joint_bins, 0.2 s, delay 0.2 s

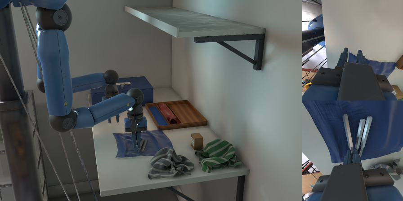R joints -20 -8 107 0 -99 -62, 369 -113 36, 0 0 -100, 99 -15 0, 8. L joints -21 -17 119 0 -102 106, 314 127 61, 0 0 -100, 100 -7 0, 30. Torso joints 746. Base. Camera 65 -1323 709, 28 89 -35, 95 -30 -1

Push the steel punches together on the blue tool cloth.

127 126 129 128 129 127 19 128 128 128 128 128 128 82 128 128 128 128
